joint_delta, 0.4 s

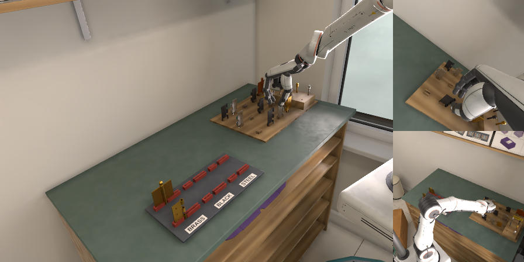R joints 10 9 118 43 24 -72, 644 -23 132, 7 2 -100, 97 23 8, 23, tips 21 44 177, 34 88 178, 8 89 178, -14 57 94, -31 56 84. Torso joints 526. Base. Camera -154 782 671, 76 -39 -51, -51 -85 -11

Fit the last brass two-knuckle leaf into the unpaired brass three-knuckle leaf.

R598578393489588400501t500500500i500501500m500500500r500500500l501500500 B500500500
